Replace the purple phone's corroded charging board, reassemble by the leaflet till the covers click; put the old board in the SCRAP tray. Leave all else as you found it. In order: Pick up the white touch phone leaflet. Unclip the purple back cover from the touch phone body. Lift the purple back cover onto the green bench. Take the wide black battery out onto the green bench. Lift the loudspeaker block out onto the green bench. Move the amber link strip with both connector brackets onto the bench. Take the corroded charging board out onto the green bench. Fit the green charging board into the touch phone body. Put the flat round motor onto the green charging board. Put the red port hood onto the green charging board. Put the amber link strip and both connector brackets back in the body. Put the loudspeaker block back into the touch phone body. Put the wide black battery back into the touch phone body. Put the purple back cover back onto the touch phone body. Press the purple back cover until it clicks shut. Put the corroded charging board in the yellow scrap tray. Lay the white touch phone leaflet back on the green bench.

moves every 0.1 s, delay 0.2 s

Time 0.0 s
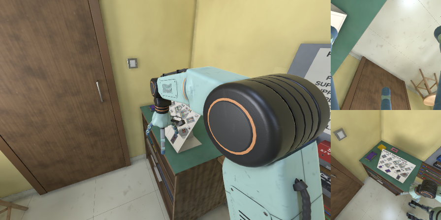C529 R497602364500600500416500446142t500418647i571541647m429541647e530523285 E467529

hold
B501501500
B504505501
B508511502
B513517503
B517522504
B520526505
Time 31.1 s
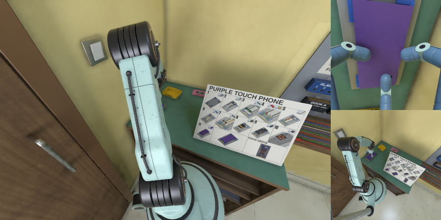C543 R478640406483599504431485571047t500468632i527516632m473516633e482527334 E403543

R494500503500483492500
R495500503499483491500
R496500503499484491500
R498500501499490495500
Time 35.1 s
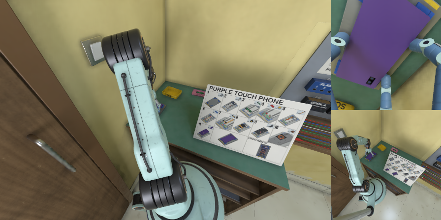C543 R475643408500600500410501543088t500435647i539523648m461523648e476531337 E403543

Ri499497500
Ri498497500
R500500500
R501499499
R501498499
R501495500
R500491500
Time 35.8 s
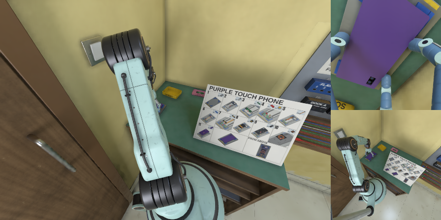C543 R475643408500600500410500543087t500435647i539522648m461523648e476530336 E403543

R500489500
R500493500
hold
hold
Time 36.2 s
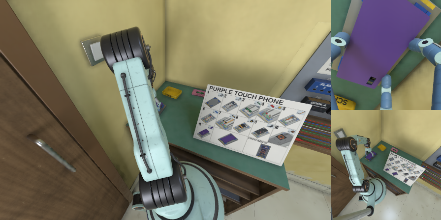C543 R475639408500600500410500543087t500435647i539523648m461523648e477529335 E403543

R505498498
R510497496
R517497493
R524499490
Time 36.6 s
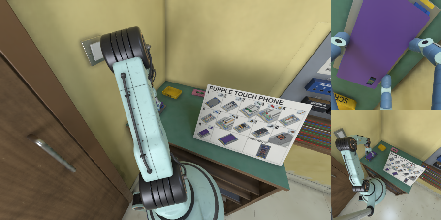C543 R477639407500600500410501543087t500435647i539523648m461523648e478528334 E403543

R532500486
R537501485500501501500
R538504485
R535508486499500500500
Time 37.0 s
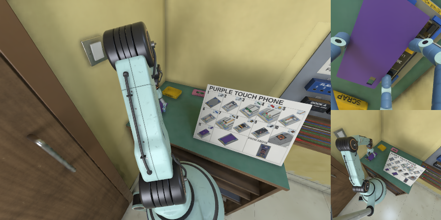C543 R488638402500600500410500543087t500435647i539523648m461524648e483525331 E403543

R526513489
R517517493
R508516497
R502512499
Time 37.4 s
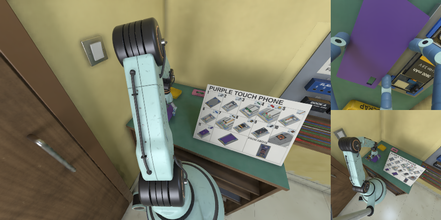C543 R502643397499600499410499543087t500435647i539523648m461524648e487525333 E403543

R500506500
hold
hold
Rt500496499i503502500m497501500
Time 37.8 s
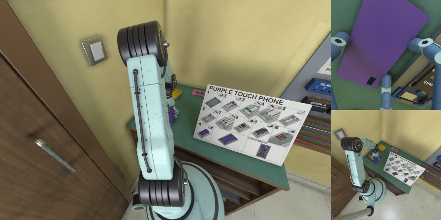C543 R503647397499600499410500543087t500436647i539523648m462524648e488526334 E403543

hold
Rt500496499
Ri501500500
Rt500500501i499500500m500501500
Rm501500500
Rt500500501
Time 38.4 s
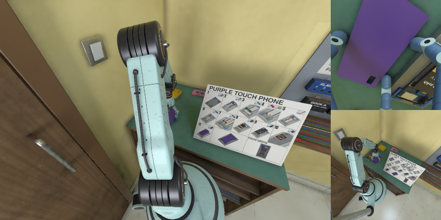C543 R503647397499600499410500543094t500430647i541524648m460525648e488526334 E403543

Rt500498500
Ri500499500
Rt500497500
hold
Rt500498500
Rt500500499
R500494500
R500488500
R500485500t500502500i500500499m499500499
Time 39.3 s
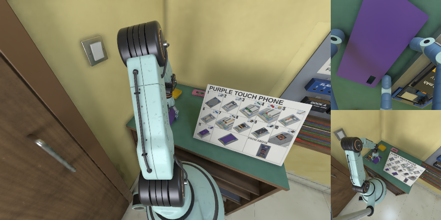C543 R503647396499600499410500543095t500428646i541523648m460524648e488526334 E403543

R500486500i500501499
R500491500t500502501i501501499
Rm499500500
Rt500501500m499500500
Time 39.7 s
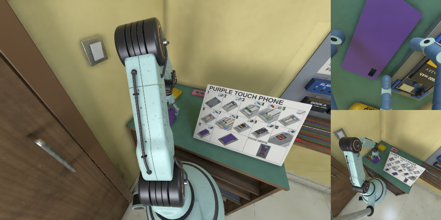C543 R503641396499600499410500543094t500430646i541524647m459524647e488524331 E403543

Rt500501500
Rt500513500i491495499m509494500
Rt500515500i489494499m510494500
Rt500513500i490494500m510494500
Ri494496500
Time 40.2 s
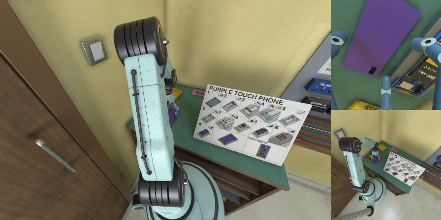C543 R503640396499600499410500543078t500441647i535521647m465520647e488524331 E403543

Rm503498500
hold
hold
hold
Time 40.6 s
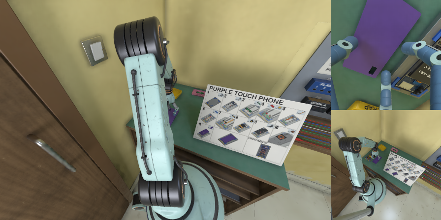C543 R503640396499600499410500543065t500447647i530517647m470517647e488524331 E403543

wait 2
R498497501
R494493502
R486494504
R478498507
R471500510501499501500
R466500512
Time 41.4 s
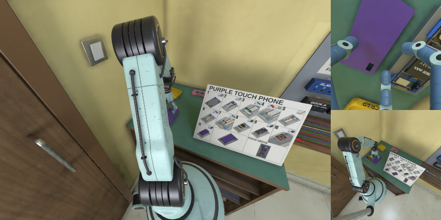C543 R498638398499600499410500543065t500447647i530517647m470517647e485524330 E403543

R466500511
R467500511
R472500510
R478500508
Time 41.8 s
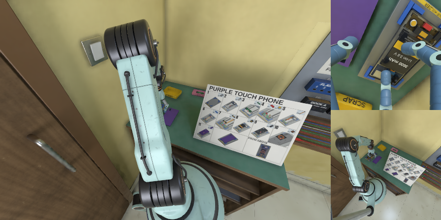C543 R485638403499600500410499543065t500447647i530517647m470517647e480526332 E403543

R485501505
R491502503
hold
R500501500
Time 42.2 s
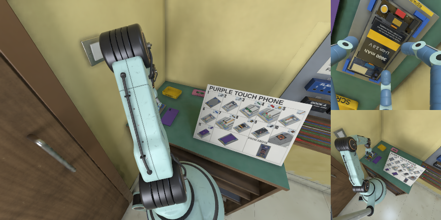C543 R475639406499600500410499543065t500447647i530517647m470517647e477528333 E403543

hold
hold
R500504500
R500507500
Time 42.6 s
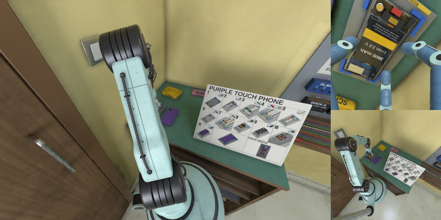C543 R475639406499600500410499543065t500447647i530517647m470517647e477528334 E403543

R500508500
R500506500
R500504500
hold
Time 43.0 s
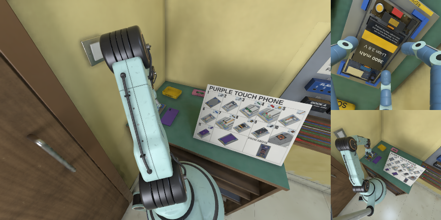C543 R475642406499600500410499543065t500447647i530517647m470517647e477529335 E403543

hold
hold
Rt500513500i495498501m505497501
hold
Rt500513499i495497500m505497500
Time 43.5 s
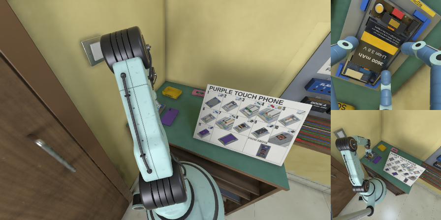C543 R475642406499600500410499543061t500450647i529516647m471517647e477529335 E403543

R500500500t500514498i494496499m506496499
Rt500513498i494496499m507496499
Rt500513498i495495499
Rm504495499
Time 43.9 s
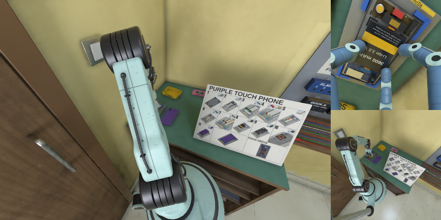C543 R476642406499600500410499543050t500459647i524516647m476516648e477529335 E403543

Ri498494499m501495499
hold
Ri499494499m500495499
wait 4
R499500500
R499498500
R499496500
R499491500
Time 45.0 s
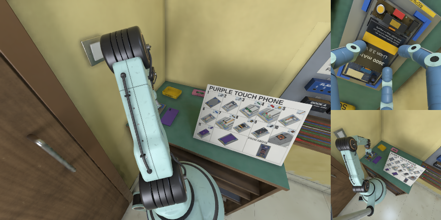C543 R476642405499600500410499543049t500459647i523516648m477516648e477529335 E403543

R499489500
R499492501
Rm500493499
hold
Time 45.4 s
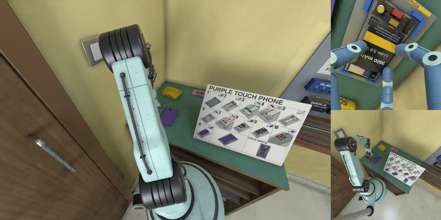C543 R476638405499600500409499542046t500460647i523510647m477517648e477528333 E403543

Rm501493499
hold
R500502500
R500504500
R500506500
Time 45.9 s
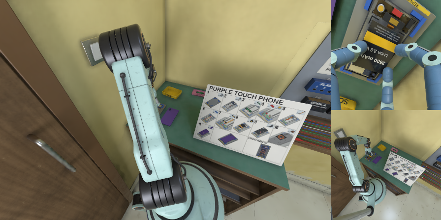C543 R476639405499600500409499542046t500461647i523510647m477517648e477528333 E403543

R499506500
R499505500
R499504500
hold
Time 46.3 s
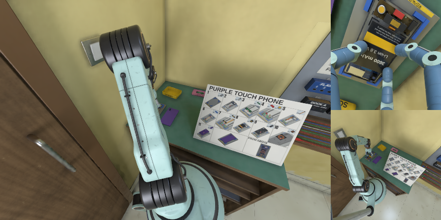C543 R476641405499600500409499542046t500461647i523510647m476517648e477528334 E403543

R499502501
hold
hold
hold
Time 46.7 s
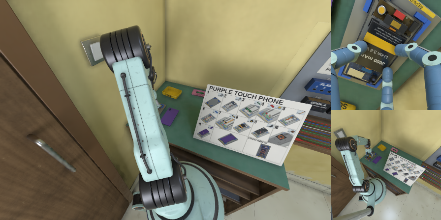C543 R476642405499600500409499543046t500461647i523510647m476517648e477529335 E403543

Rt500487500i503505499m494503500
Rt500485501m495503500
Rt500485501i504504500m495504500
Rt500491499i505503500m498500499
Rt500499499m499498499
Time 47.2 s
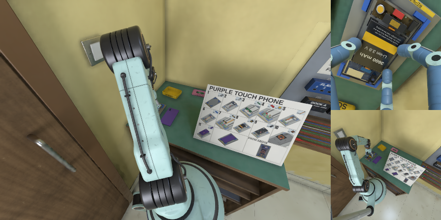C543 R476642405499600500410499543062t500447648i525515646m472520648e477529335 E403543

Rt500502499i503502500
hold
Rm500499499
Rt500501500
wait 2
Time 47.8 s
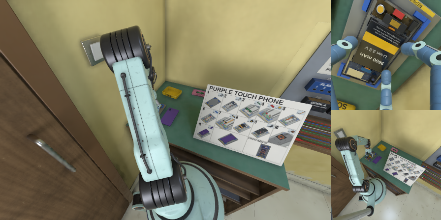C543 R476642405499600500410499543064t500447647i529517646m471517647e477529335 E403543

hold
R499501501
R499502501
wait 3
Rt500512500i496498501m504497501
hold
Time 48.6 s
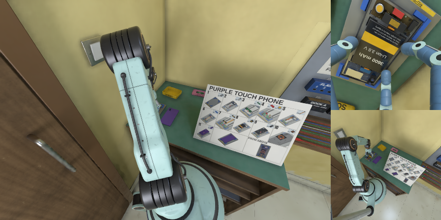C543 R475642406499600500410499543064t500447647i529517646m471517647e477529335 E403543

Rt500512500i496497501m505497501
Rt500512499i494497500m506497500
Rt500512498i494496499m507496498
Rt500513498i493495499
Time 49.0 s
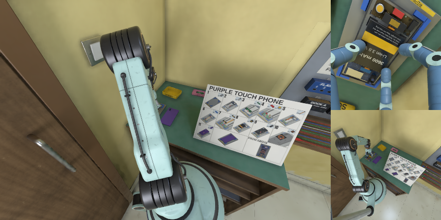C543 R476642406499600500410499543051t500458647i525515648m475515648e477529335 E403543

Ri496495499m503495499
Ri498495499m501495500
Ri499495499m500495500
Ri500495499m499495499
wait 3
R499500501
R499498501
R499496500
R499491500
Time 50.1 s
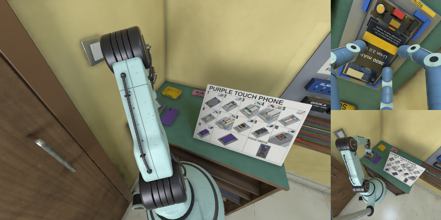C543 R476642406499600500410499543048t500459647i523516648m477516648e477529335 E403543

R499489500501501500500
R500493500
R500497500500500500500
hold
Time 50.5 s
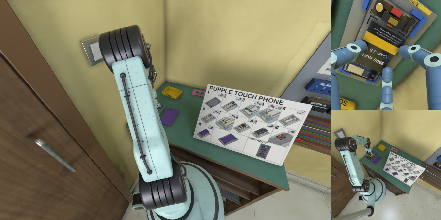C543 R475639406499600501410499543048t500460647i523517648m477516648e477528333 E403543

hold
R504497498
R509495496
R517496492
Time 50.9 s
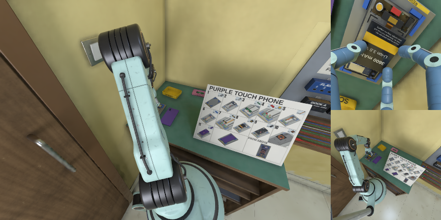C543 R476638405499600501410499543048t500460647i523517648m477516648e477527332 E403543

R526499489
R534500485
R539500482
R544500480
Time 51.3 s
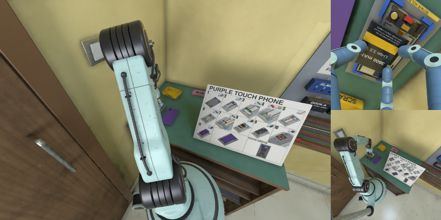C543 R486637401498600501410498543048t500460647i523517648m477517648e481524329 E403543

R546500479
R547500479499499499500
R546501479
R541504481
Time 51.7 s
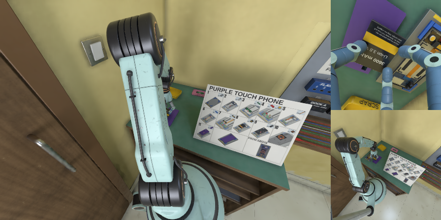C543 R504637393498600501410498543048t500460647i523517648m477517648e489521326 E403543

R536509484
R526514489
R516518493
R508516496
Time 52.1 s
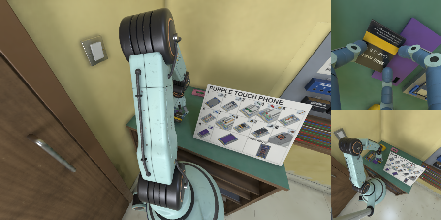C543 R520640386498600500409498542048t500460647i523517648m477517648e495520326 E403543

R503511499
R500506500
hold
hold
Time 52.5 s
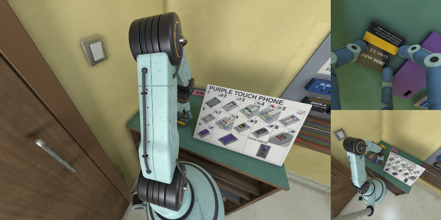C543 R524646384499600500409499542048t500460647i523517648m477517648e497522329 E403543

Rt500490500i504503500m496503500
Rt500486500i506503500m494503500
Rt500485501
Rt500486499i502501500m498501500
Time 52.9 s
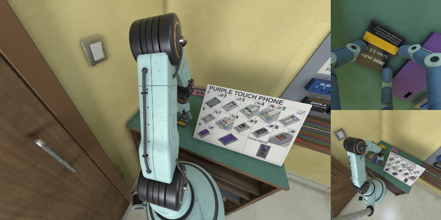C543 R524646384499600500409499542057t500453648i526518648m474518648e497522329 E403543

Rt500496499i501499499m499499499
Rt500502499i501498499
Rt500505499m499498499
Rt500504500
